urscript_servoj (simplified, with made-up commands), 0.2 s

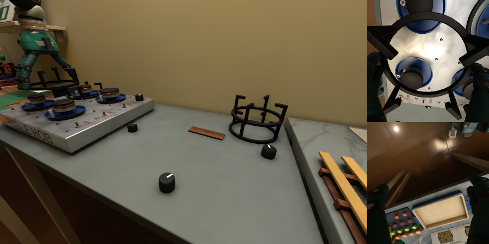R joints -15 89 56 125 -70 115 125, 238 -434 274, 0 0 -100, 0 100 0, 126, tips 0 -75 146, 12 74 147, -12 74 147. L joints 73 120 -98 74 -59 71 -10, 214 735 146, -3 -1 -100, 89 45 -3, 126, tips 0 79 143, 12 -80 143, -12 -80 143. Torso joints 476. Base. Head 45 26. Camera 173 65 240, 63 64 -44, 71 -71 0
right: servoj([-0.2647, 1.5515, 0.9859, 2.1893, -1.2174, 2.0095, 2.1878])
right: rq_move(0)
right: set_thumb([0.000, -0.075, 0.146])
right: set_index([0.012, 0.074, 0.147])
right: set_middle([-0.012, 0.074, 0.147])
left: servoj([1.2820, 2.0886, -1.7131, 1.2843, -1.0249, 1.2383, -0.1816])
left: rq_move(0)
left: set_thumb([0.000, 0.079, 0.143])
left: set_index([0.012, -0.080, 0.143])
left: set_middle([-0.012, -0.080, 0.143])
set_torso([0.476])
set_base([0.000, 0.000, 0.0000])
set_head([0.7870, 0.4535])

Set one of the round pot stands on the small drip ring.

right: servoj([-0.2652, 1.5517, 0.9843, 2.1883, -1.2187, 2.0089, 2.1864])
left: servoj([1.2459, 2.0505, -1.8069, 1.0978, -0.8984, 1.2299, -0.4075])
left: set_thumb([0.000, 0.060, 0.149])
left: set_index([0.012, -0.066, 0.148])
left: set_middle([-0.012, -0.066, 0.148])
set_head([0.7844, 0.4528])
